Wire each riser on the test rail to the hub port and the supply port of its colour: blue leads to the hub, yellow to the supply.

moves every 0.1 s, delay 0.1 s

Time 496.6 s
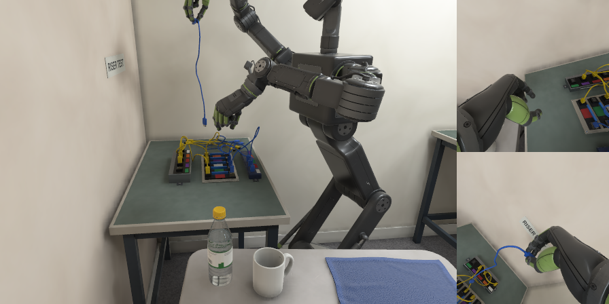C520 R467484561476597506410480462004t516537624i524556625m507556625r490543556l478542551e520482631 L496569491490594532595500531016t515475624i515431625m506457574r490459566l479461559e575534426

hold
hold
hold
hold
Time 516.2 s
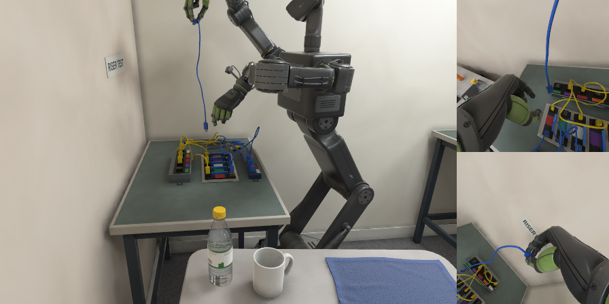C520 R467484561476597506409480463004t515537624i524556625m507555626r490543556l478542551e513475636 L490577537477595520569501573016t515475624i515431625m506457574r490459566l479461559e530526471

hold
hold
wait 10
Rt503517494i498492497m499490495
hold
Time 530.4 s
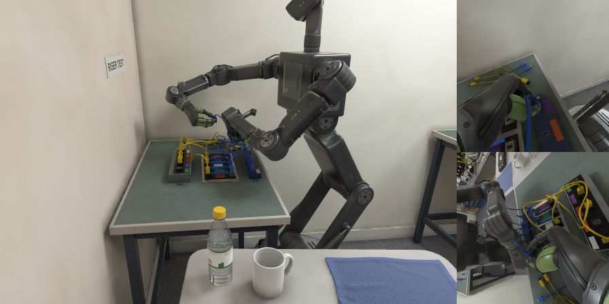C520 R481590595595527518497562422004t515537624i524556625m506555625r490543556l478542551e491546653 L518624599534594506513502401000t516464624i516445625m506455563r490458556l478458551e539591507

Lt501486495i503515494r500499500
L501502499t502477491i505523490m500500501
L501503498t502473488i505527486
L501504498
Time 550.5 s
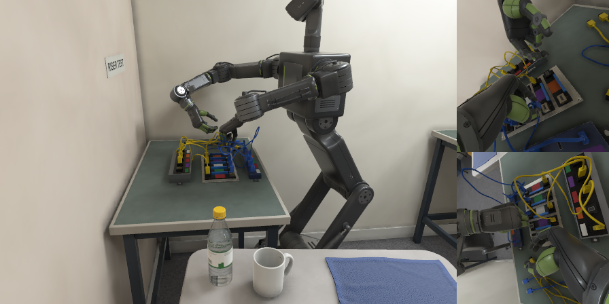C520 R482599605585540535494572431028t515525624i523568625m506569626r490540566l479539560e493543658 L498618582500600500599500513006t514471625i516443626m507455567r490458559l478459554e518557510

L500502499501498500500
L499507499501494500500e505517502
L499510499501494500500e508524502
L499507499e507519500
L500503499e505512500
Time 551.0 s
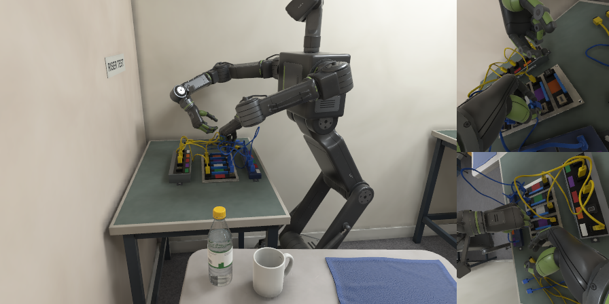C520 R482599605585540535494572431028t515525624i523568625m506569626r490540566l479539560e493543658 L497621582500600501598499519006t514471625i516443626m507455567r490458559l478459554e520564510

L501501499e504510500
L501500499500499500500e503507500
hold
hold
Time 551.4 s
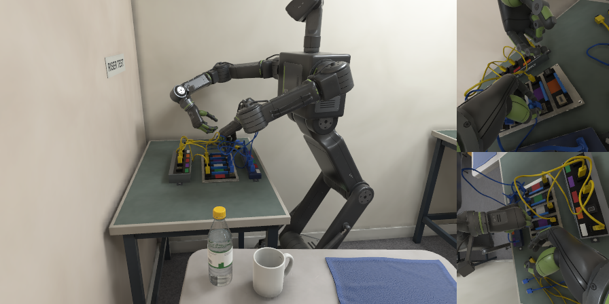C520 R482598605585540535494572431028t515525624i523568625m506569626r490540566l479539560e493543658 L497622582501600501598499520006t514471625i516443626m507455567r490458559l478459554e522567510

hold
L502500500501501502500
L503501499501502503500e504507497
L503502499e506512497
L502502499e505511499
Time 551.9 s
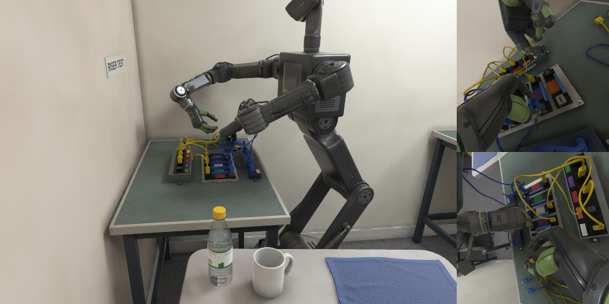C520 R482599605585540535494572431028t515525624i523568625m506569626r490540566l479539560e493543658 L497623582498600502598502518006t514471625i516443626m507455567r490458559l478459554e523570509

L501503500e505510500
L501503500e505509500
Lt501491498e505508500
Lt502489498i502510497r500500499e505509500
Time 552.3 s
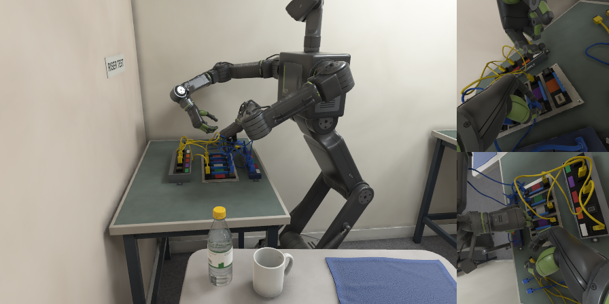C520 R482598605585540535494572431028t515525624i523568625m506569626r490540566l479539560e493543658 L497624582498600502598502518006t514471625i516443626m507455567r490458559l478459554e525574509

Lt502488497i502511496m500500499l500500499
Lt501487497i502513496m500500498r500499498l500500498
Lt501486496i502514495m500500497r500499498
Lt501485496i502515495l500499499
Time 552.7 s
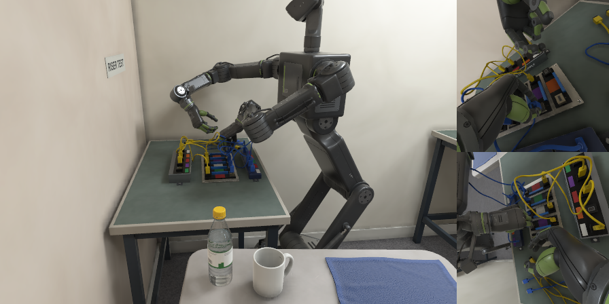C520 R482599605585540535494572431028t515525624i523568625m506569626r490540566l479539560e493543658 L497624582498600502598502518006t514470625i516443626m507455565r490457558l478459552e526575509

Lt502482495i503518494
Lt503474490i505526488l501500500
L501501498t504469488i506531485
L501503498i506531484
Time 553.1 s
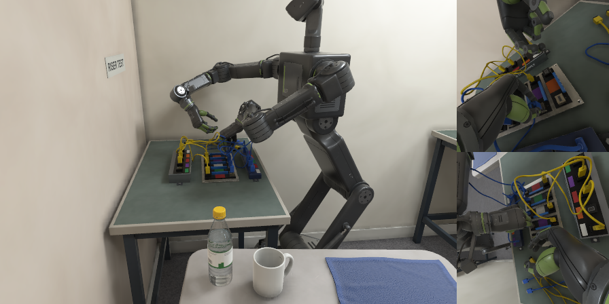C520 R482599605585540535494572431028t515525624i523568625m506569626r490540566l479539560e493543658 L497624582498600502598502518005t514470625i516444626m507455564r490457557l478458552e526575509

L501504498t504469488r500500499l500500499e505508499
L501505498e507511499
L501506497e507510500
L501506498e504507500
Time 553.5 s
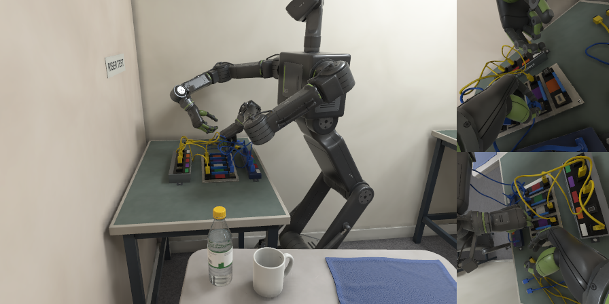C520 R482598605585540535494572431028t515525624i523568625m506569626r490540566l479539560e493543658 L497624582498600502598502518005t514470625i516445626m507455564r490457556l478459551e528578509

hold
hold
hold
hold
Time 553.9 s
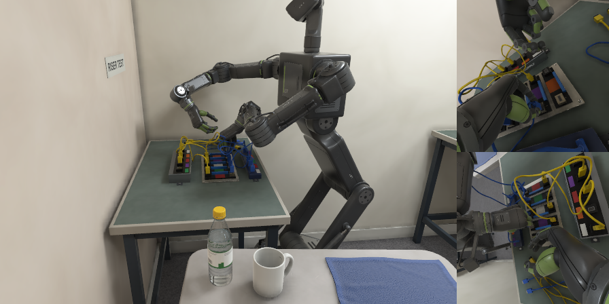C520 R482599605585540535494572431028t515525624i523568625m506569626r490540566l479539560e493543658 L497625582498600502598502518005t513470625i517445626m507455563r490457556l478459551e528579509

Lt506463484i507534481m500499499
Lt507459481i508538477
L502505498t507458480i508539476
L502507497e506508499
L502508496
L503509497
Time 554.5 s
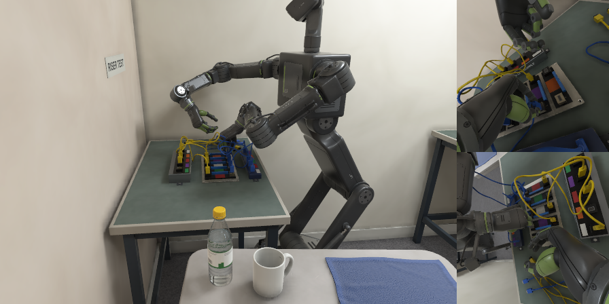C520 R482598605585540535494572431028t515525624i523568625m506569626r490540566l479539560e493543658 L497626582498600502598502518005t513469625i516445626m507454563r490457556l478459551e529580508

hold
L502507497
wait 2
L501502498
L501498499
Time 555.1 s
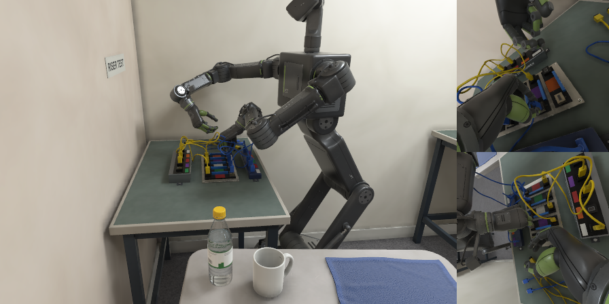C520 R482599605585540535494572431028t515525624i523568625m506569626r490540566l479539560e493543658 L497626582497600502598502518005t514470625i516445626m507454563r490457556l478459551e529581509

L501497499
L501497499
Lt505464485i506534482r499499499l500499500
hold
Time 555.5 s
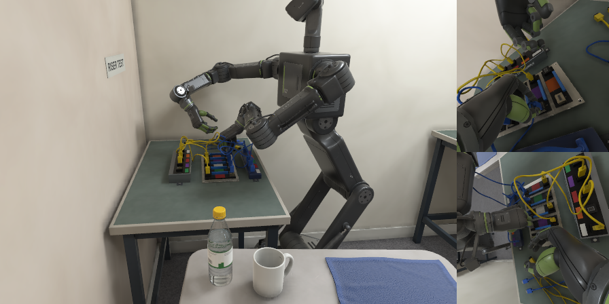C520 R482599605585540535494572431028t515525624i523568625m506569626r490540566l479539560e493543658 L497626582498600502598501518005t514470625i516445626m507454563r490457556l478459551e529581509

Lt506461482i507537479
Lt506457479i508541475
hold
hold
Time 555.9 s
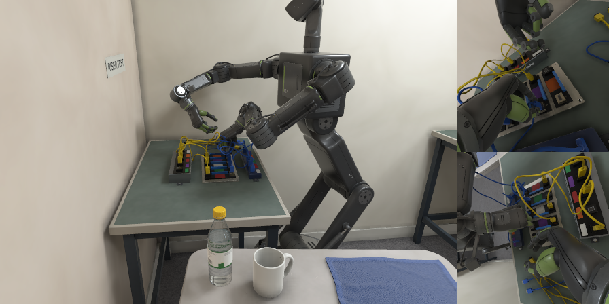C520 R482599605585540535494572431028t515525624i523568625m506569626r490540566l479539560e493543658 L497625582498600502598502518005t514469625i516445626m507454563r489456555l478458551e529580509

L501499500t506458480i508541476
Lt505468487i506530485m500501503r500502502l501501502
L501499499t503489496i501507496m499501506r500501503l501501503
Lt502504499i499490498m499501510r500502508l501503507
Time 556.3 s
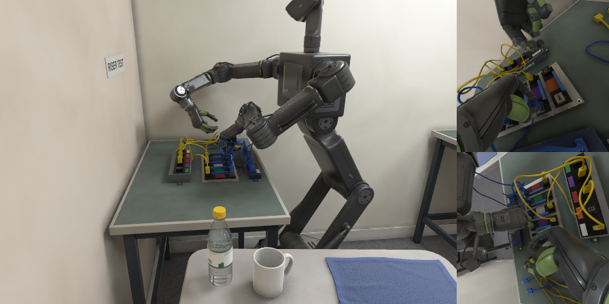C520 R482598605585540535494572431028t515525624i523568625m506569626r490540566l479539560e493543658 L497625582498600502598502518005t513469625i516444627m507455564r490458557l478458552e529580509

Lt502506500i499487499r500501505l500501504
Lt502506500i499487499
Lt501504500i500494500m500500502r500500502l500500502
Lt500501500i500499500
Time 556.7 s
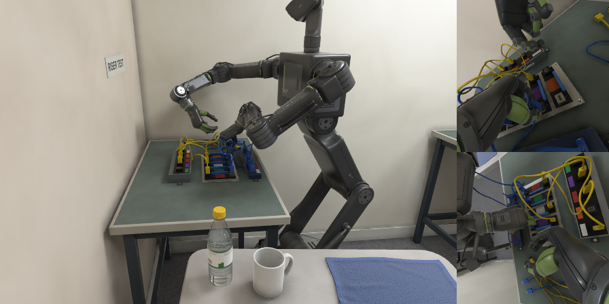C520 R482599605585540535494572431028t515525624i523568625m506569626r490540566l479539560e493543658 L497625582498600502598502518017t516475624i515431625m506456573r490459562l478460557e529580509

L502498500i500501501r500500502
L502492500t499499500l501500501
L501485499r500501501
R501496499 L501477497t500499500
